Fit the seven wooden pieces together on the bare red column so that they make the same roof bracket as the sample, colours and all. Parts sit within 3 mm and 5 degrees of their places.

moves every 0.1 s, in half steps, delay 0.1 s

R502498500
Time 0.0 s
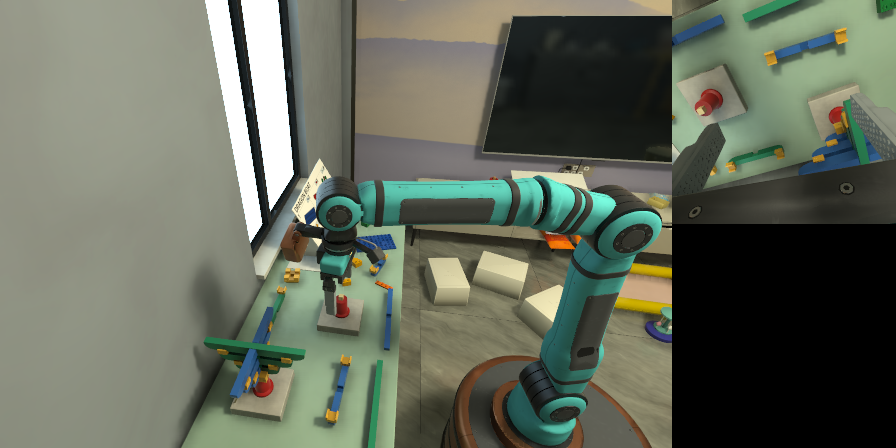C534 R501647397500600500470500405110

R502498504500504500500
R500498510500508500500
R494496522500518500500
R488496534500528500500
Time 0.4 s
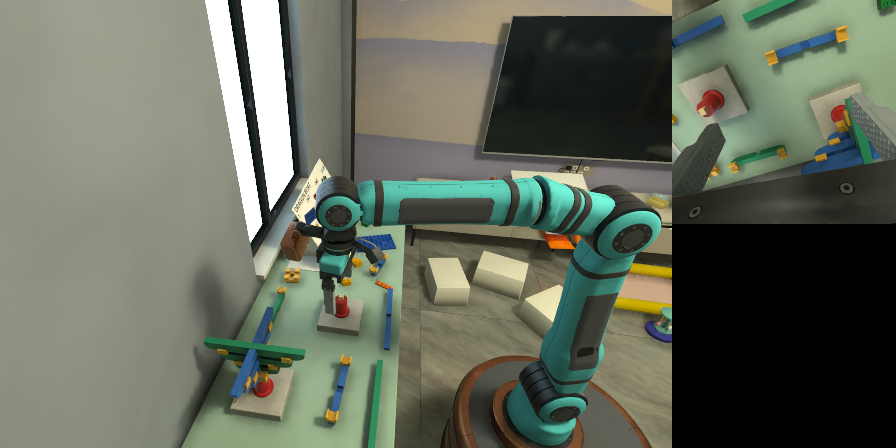C534 R500647399500600500466500406110

R484498544500538500500
R482498550502544500460
R481498554502548500460
R481498556502548502460
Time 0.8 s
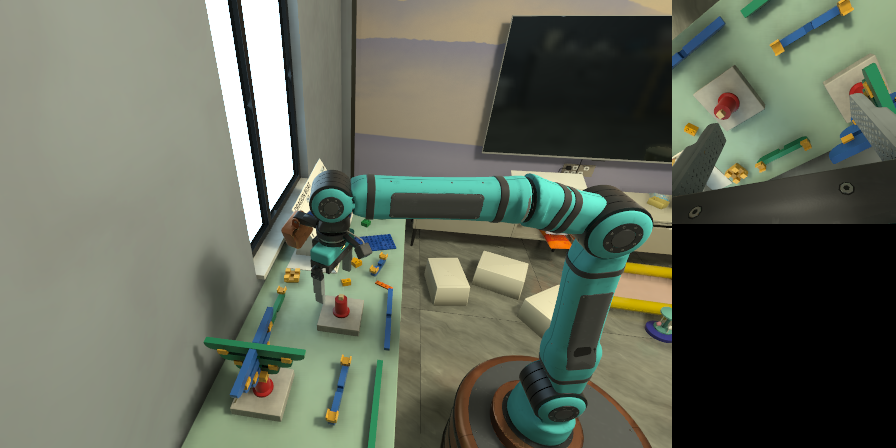C534 R497647406500600500446500416098

R481498556502548502460
R481496556502548502460
R481498554500548500477
R481498554500548500500
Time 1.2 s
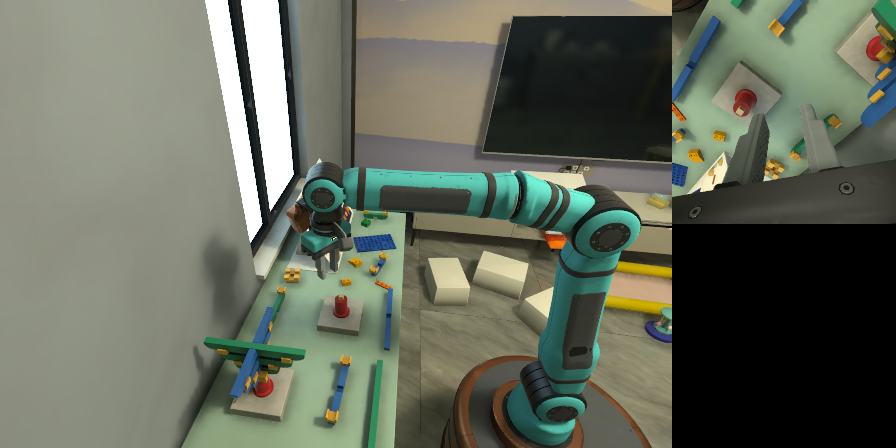C534 R493647416500600501424500435025

R481498554502546500500
R481496554502546500500
R481498554502548500500
R481500556502548502500
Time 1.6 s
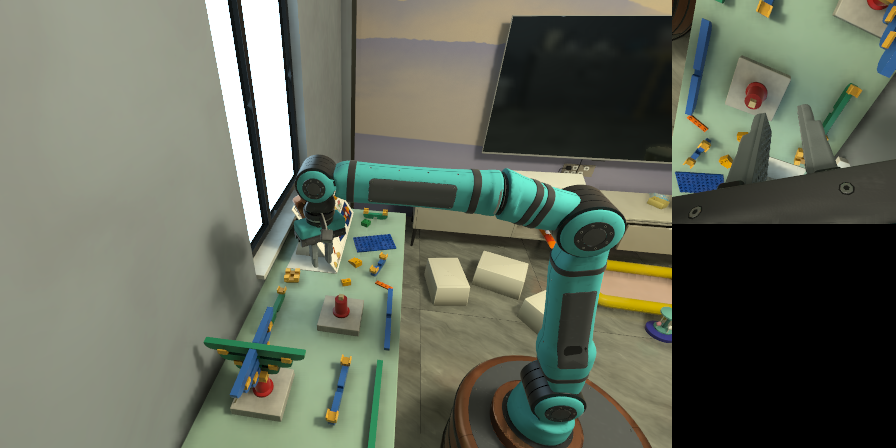C534 R489647425500600501408501460025

R481498556502548502500
R481496554502546502500
R481498554500548500500
R481498554500548500500
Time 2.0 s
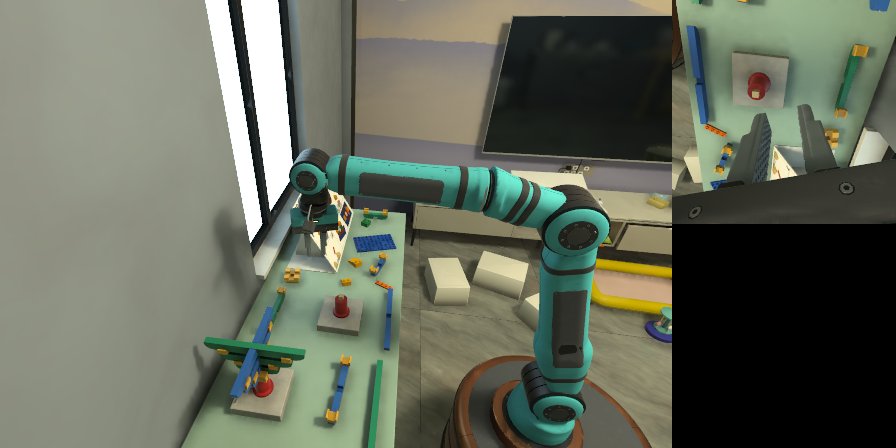C534 R485647436500600502400500492025

R481498554502548502500
R481498554502548502500
R481496554502548502500
R481498554502548500500
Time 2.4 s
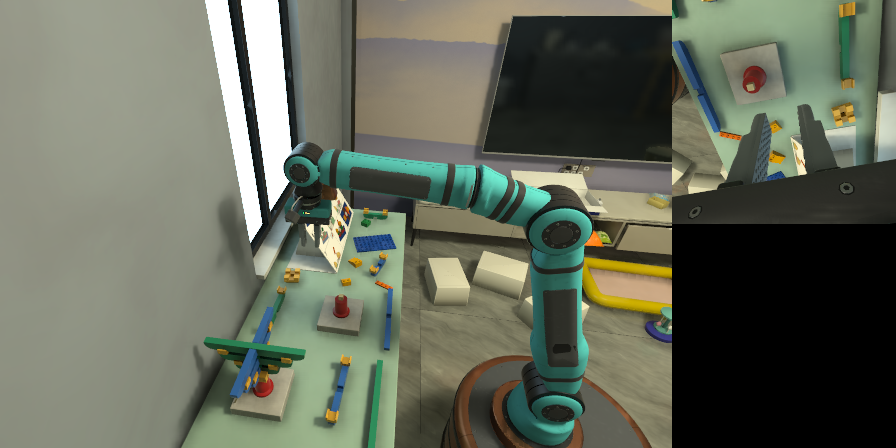C534 R481647445500600502402499522025

R479498554502546500500
R481498554500546502500
R481502554500548502500
R481514554500548502500
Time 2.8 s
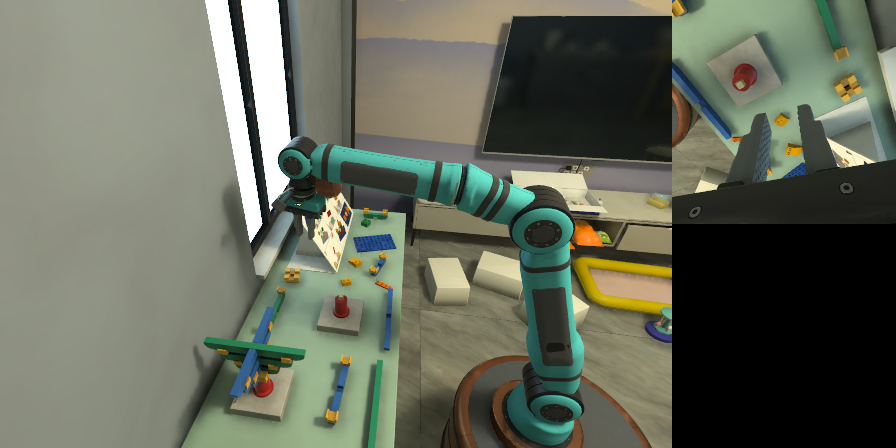C534 R478647454500600503411499546025

R480536552502548502500
R481560554502548502500
R480584552502548502500
R481598554502548502500
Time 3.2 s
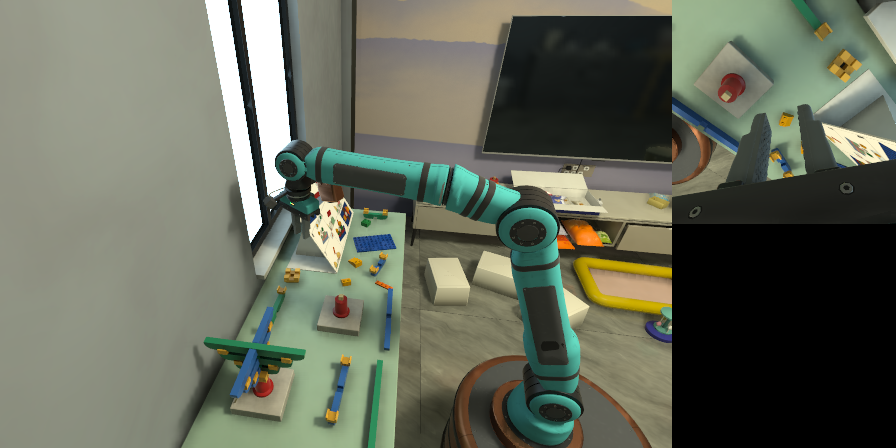C534 R474655463500600503429498570025

R481608554502546502500
R479610554500546502500
R478610552500548502500
R481610554502548502500
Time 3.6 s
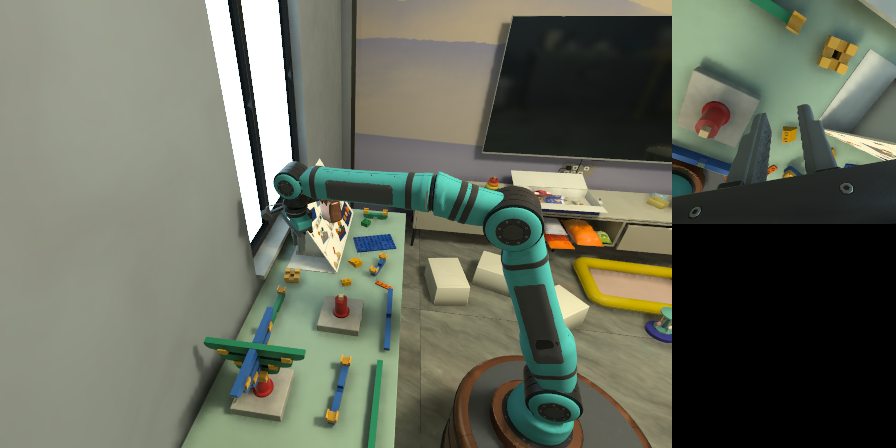C534 R470674473500600504452497587025

R480612552502548502500
R480610552502548502500
R480606552502546502500
R482598550502544502500
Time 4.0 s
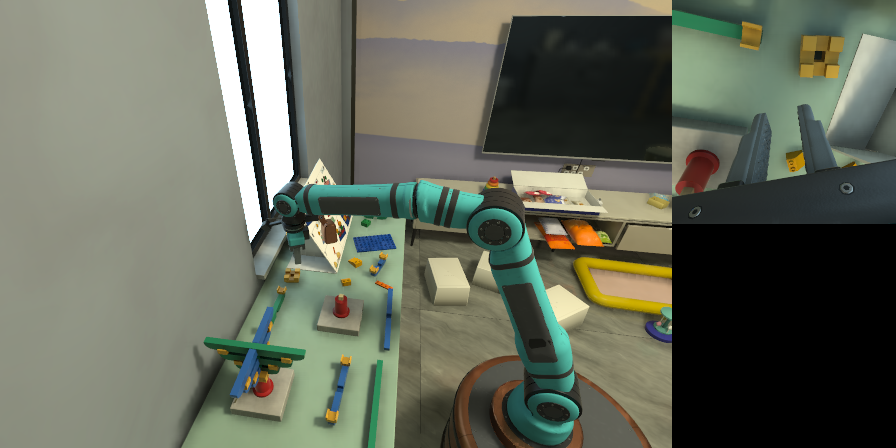C534 R466694483500600504480496598025

R484580540502536502500
R490556530500526502500
R494532518500516502500
hold
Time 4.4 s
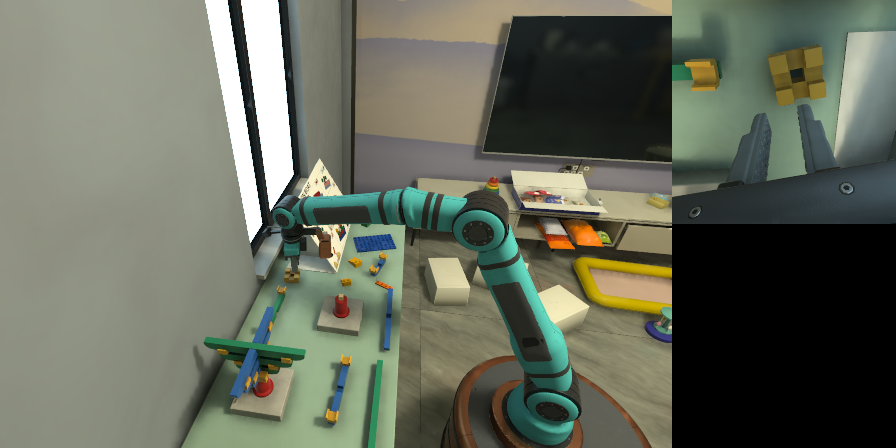C534 R463708490500600504501496600025

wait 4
R502496498
R502494496
hold
hold
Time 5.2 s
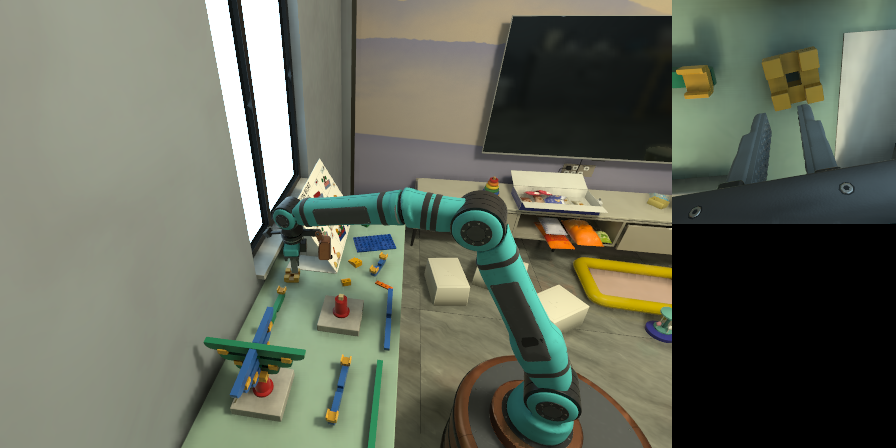C534 R463709490500600505502495600025

hold
R500510498
R500524498
R500538498
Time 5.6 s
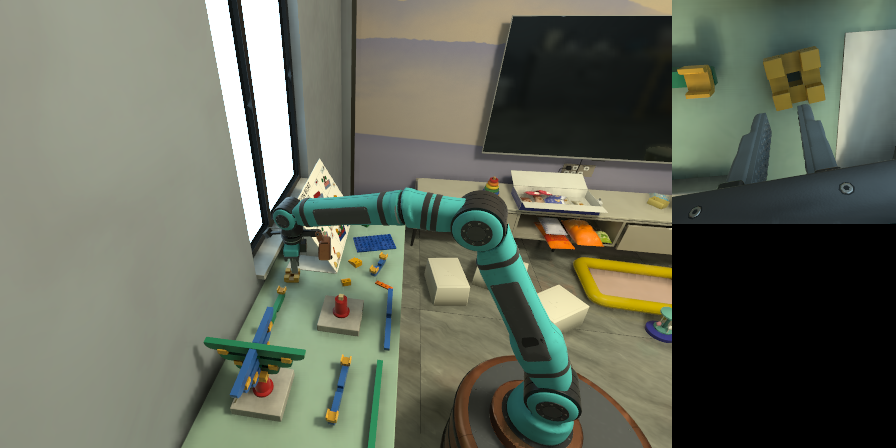C534 R463709490500600505502495600025

R500542498
R500540498
R502532498
R502520498
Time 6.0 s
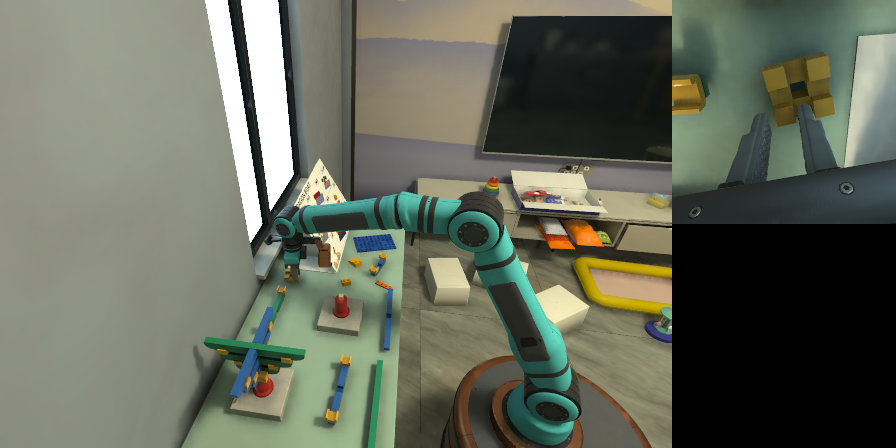C534 R463717490500600505502495600025

R502510500
R502504500
hold
hold
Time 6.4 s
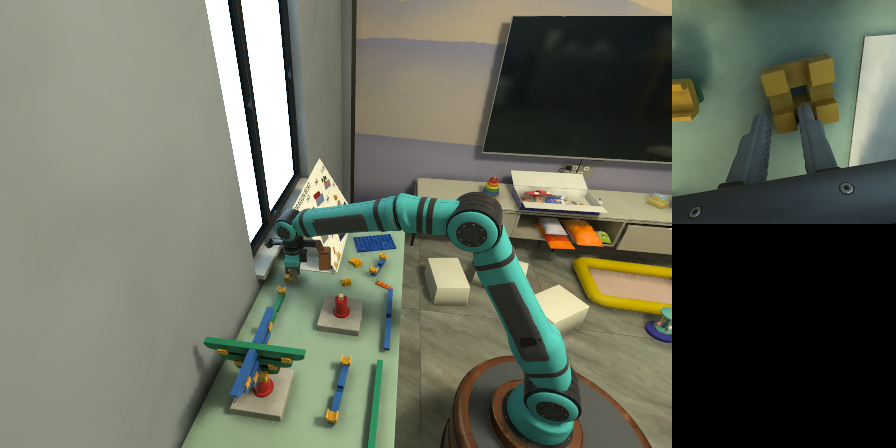C534 R463720490500600505502495600025

hold
R500496498500500500484
hold
hold
hold
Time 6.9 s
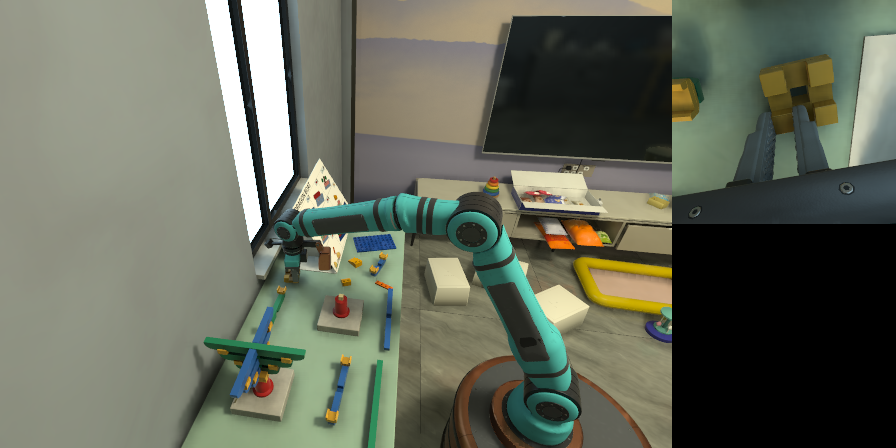C534 R463719490500600505502495600016

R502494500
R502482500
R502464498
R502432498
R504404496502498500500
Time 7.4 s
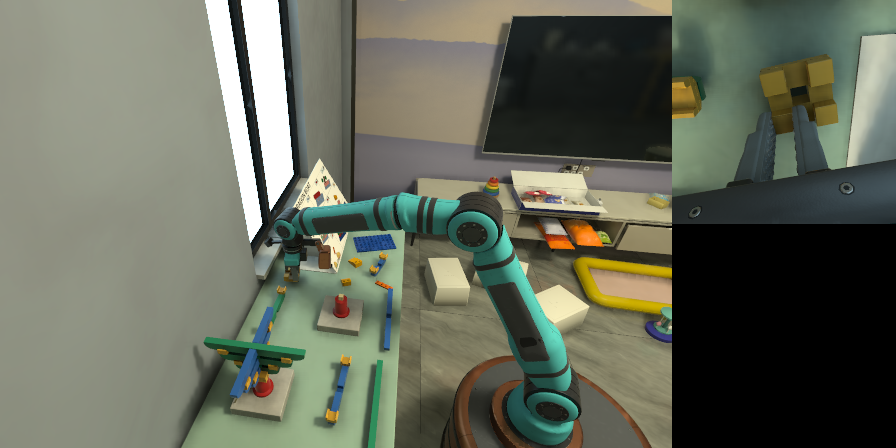C534 R463717490500600504502496600016

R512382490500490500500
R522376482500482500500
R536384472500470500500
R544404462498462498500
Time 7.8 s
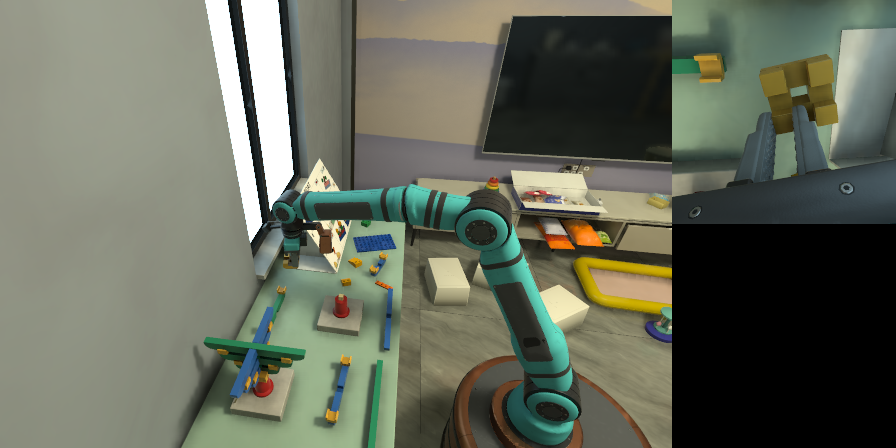C534 R464699489500600505497495600016

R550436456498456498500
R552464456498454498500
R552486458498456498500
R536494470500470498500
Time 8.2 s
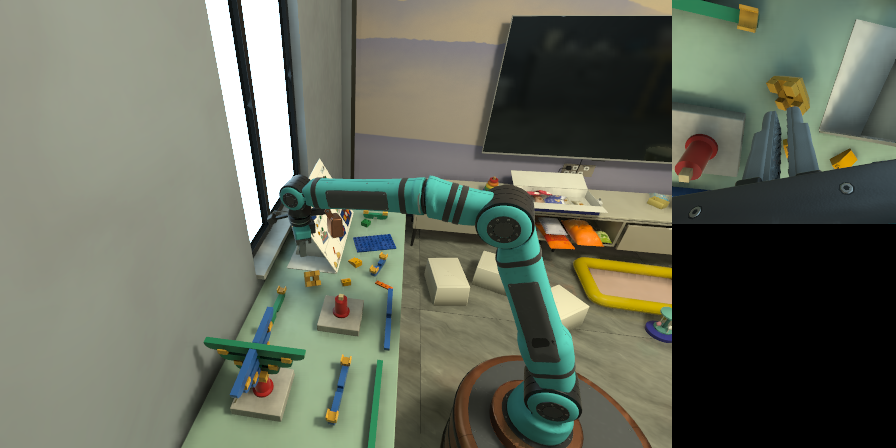C534 R472686482500600504473496596008

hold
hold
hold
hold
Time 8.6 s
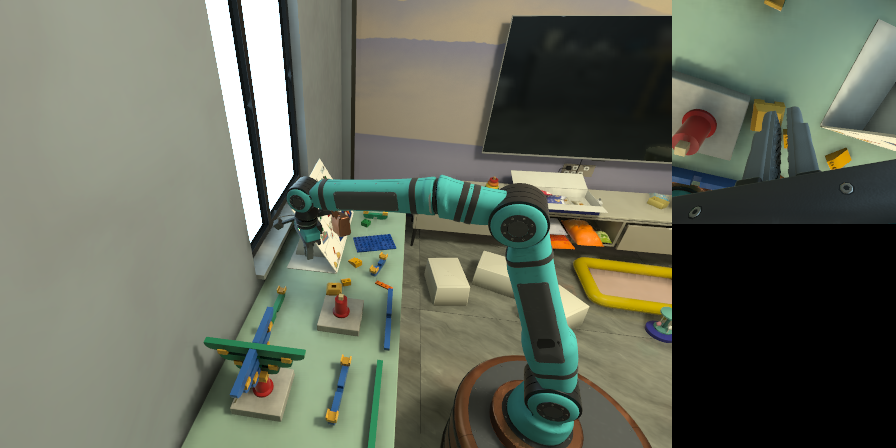C534 R477686478500600504460497592008

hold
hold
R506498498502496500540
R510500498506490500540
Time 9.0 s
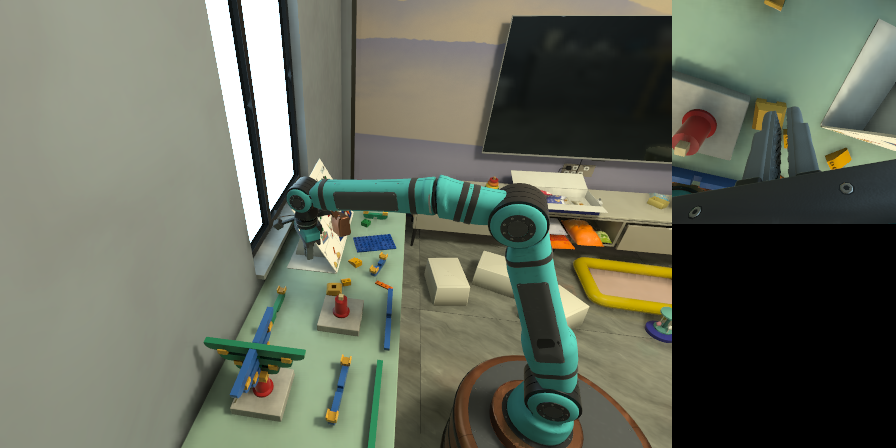C534 R477686478500600504460497592008

R518502498510478498540
R526506498514470496540
R532508496516464494524
R534508496518462492500
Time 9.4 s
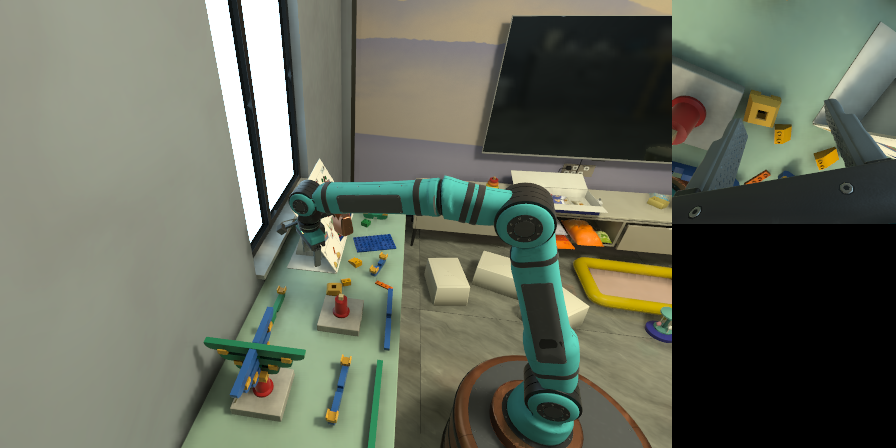C534 R480687478501599511445491583072

R532508496520460490500
R530512496520460490500
R530514496520460488500
R530514496518460488500
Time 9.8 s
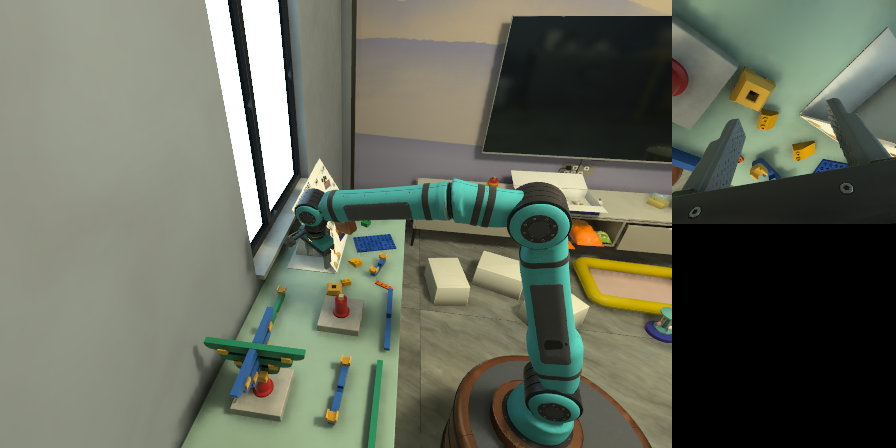C534 R486690477503597523426486566072

R526518498518460486500
R526520498518460486500
R524522496518460484500
R524526496518462482500
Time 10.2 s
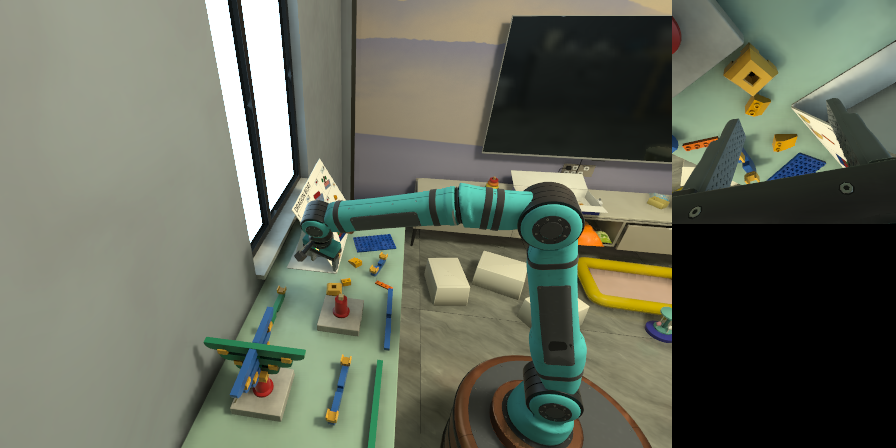C534 R490693477504594533413487547072

R522530498518462482500
R518536498518464482500
R518542498516466482500
R516552498514470482500
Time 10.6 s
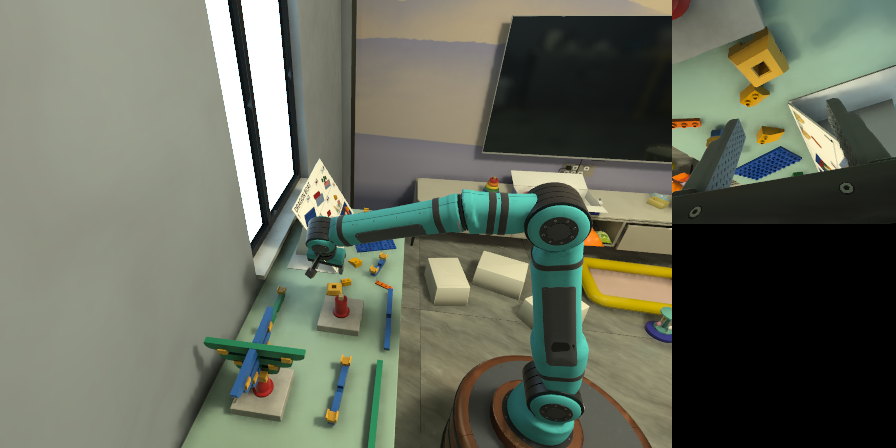C534 R493699477506590544403494525072

R516566498510480488500
R514578498506490494500
R512586498
R508582498
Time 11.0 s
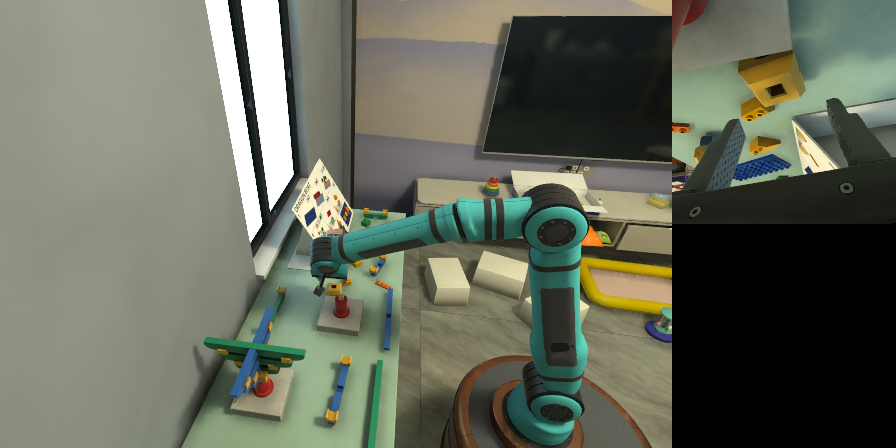C534 R496713476507586550401500513072

R504564498
R504542498
R502520500
hold
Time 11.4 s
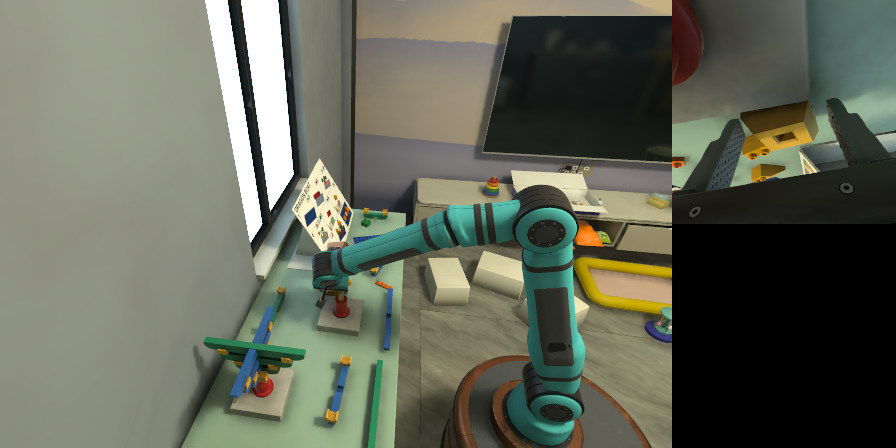C534 R496722476507586550401500513072

R502502500
hold
hold
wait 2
R500496500500500500470
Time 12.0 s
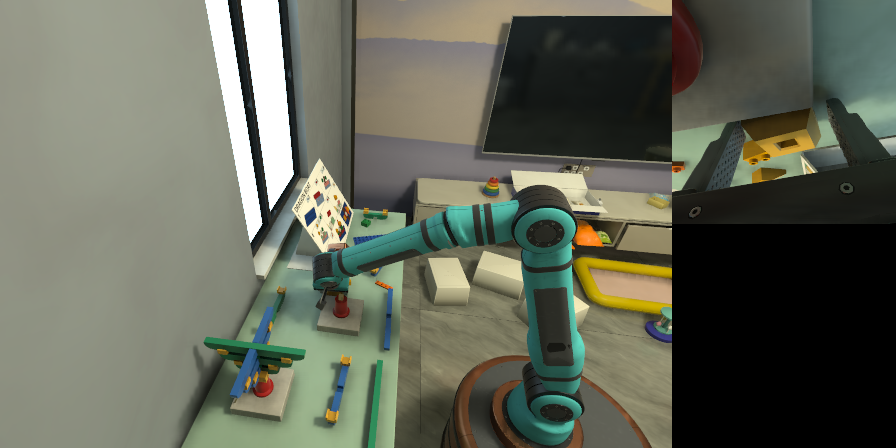C534 R496723476507586550401500513072

hold
hold
hold
R500494500
R498484500
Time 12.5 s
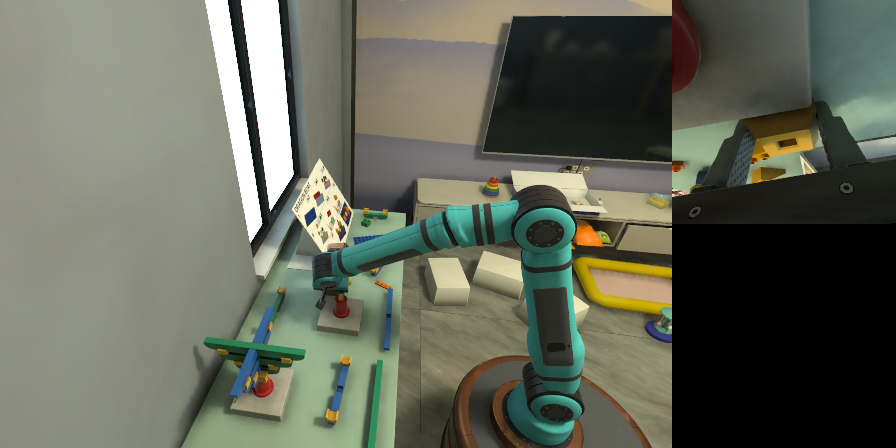C534 R496723476507587550401500513051

R490468498
R480448492
R472440484492500502500
R466442476480502504500
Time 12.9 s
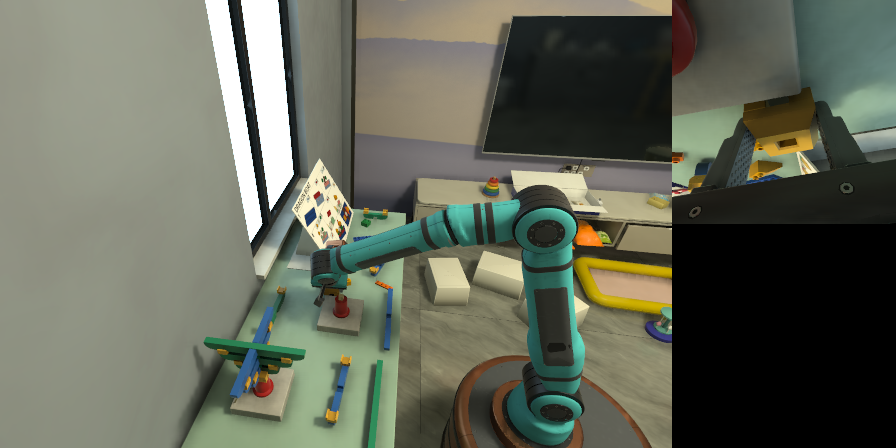C534 R493717476506587550401500513051

R466454470466504504500
R464464466460506506500
R464472460456506506500
R464476456456506508500
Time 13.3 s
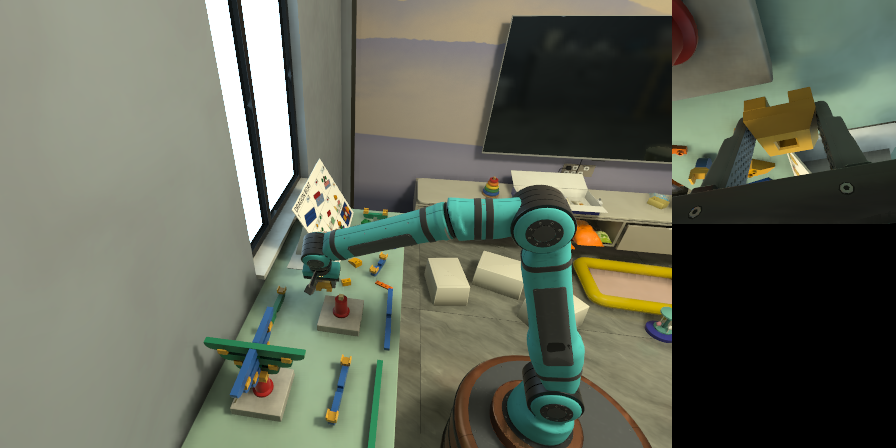C534 R488710471505594535401500515051

R462480452454506508500
R462486448454506508500
R461492446454506508500
R461498444456506510500
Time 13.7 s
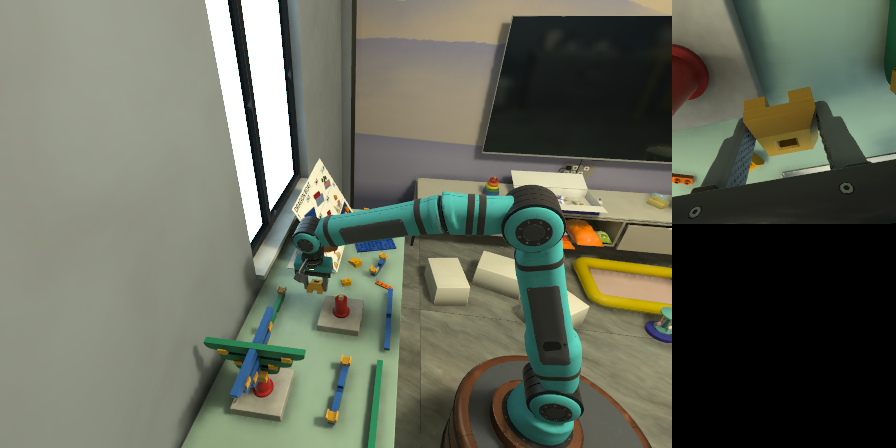C534 R481707463502600509402500519051

R463502444456504510500
R465506444456502510500
R467510446454500510500
R470514448454500510500
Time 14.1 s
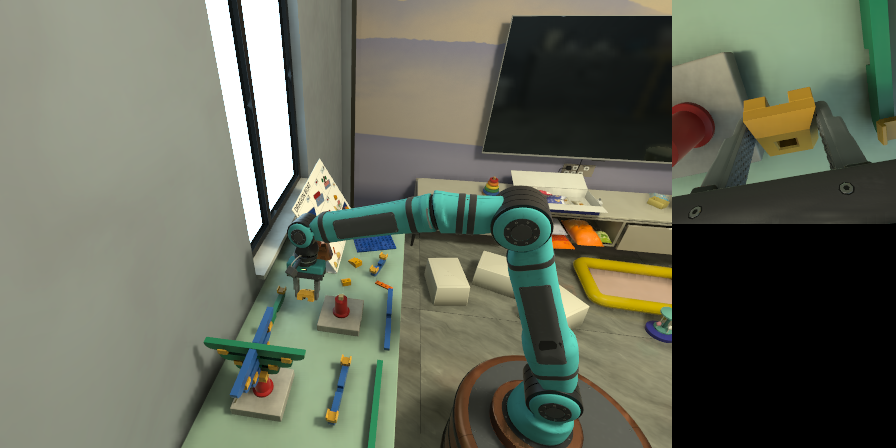C534 R474708453496598482402500521051

R472518450454500510500
R476524454454500510500
R480528460456500510500
R484528466458500510500
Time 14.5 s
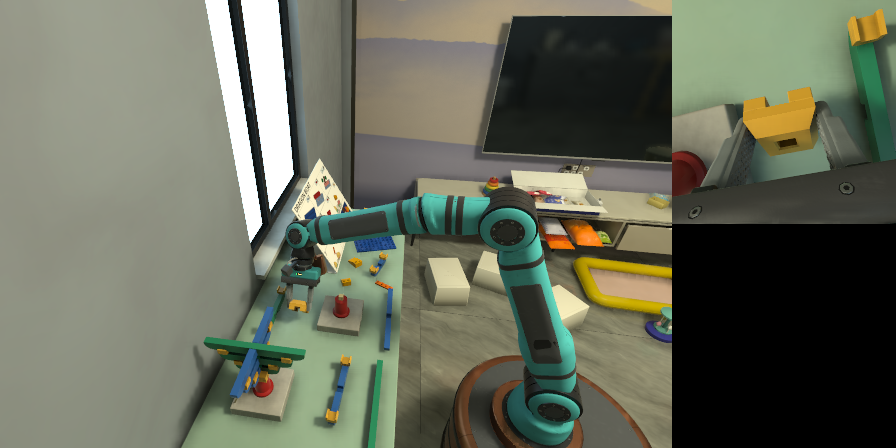C534 R469711445491590456402500521051

R490526472466502508500
R494526480
R500518486490500502500
R500510492
